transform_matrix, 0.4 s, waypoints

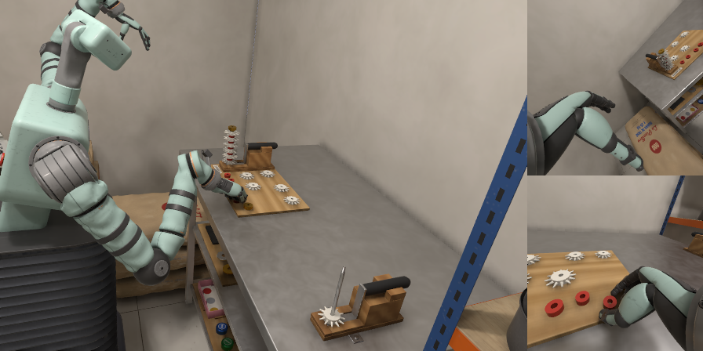R 571 -88 22, 41 45 -79, 74 -67 0, 17, tips 13 19 104, 13 60 105, 5 37 62. L 330 454 374, 0 0 -100, -100 0 0, 81, tips 13 10 103, 18 -89 104, 3 -89 105. Base. Camera 175 -1086 619, 39 82 -43, 92 -38 11
right matrix: 0.532 0.740 0.411 0.571 0.586 -0.672 0.452 -0.088 0.611 0.001 -0.792 0.022; gripper: 0.017; thumb: 0.013 0.019 0.104; index: 0.013 0.060 0.105; middle: 0.005 0.037 0.062
left matrix: -0.001 -1.000 -0.001 0.330 -1.000 0.001 -0.001 0.454 0.001 0.001 -1.000 0.374; gripper: 0.081; thumb: 0.013 0.010 0.103; index: 0.018 -0.089 0.104; middle: 0.003 -0.089 0.105
base: 0.000 0.000 0.000

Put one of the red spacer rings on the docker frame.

right gripper: 0.009; thumb: 0.012 0.024 0.104; index: 0.012 0.054 0.105; middle: 0.005 0.037 0.063
left matrix: -0.001 -1.000 -0.001 0.330 -1.000 0.001 0.000 0.454 0.000 0.001 -1.000 0.374
